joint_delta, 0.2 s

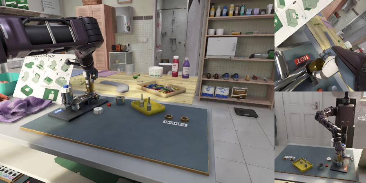R joints 96 20 -112 70 78 -42 40, 650 -37 921, 0 0 -100, 94 34 0, 34, tips 12 15 104, 20 61 105, 5 62 105, -8 36 47, -18 35 43. Torso joints 640. Base. Camera -88 -573 1155, 90 32 -30, 34 -94 -1

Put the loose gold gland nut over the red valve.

R506471477509412435721485t501518496i499491498m500491498r500500500l500500500 B500500500
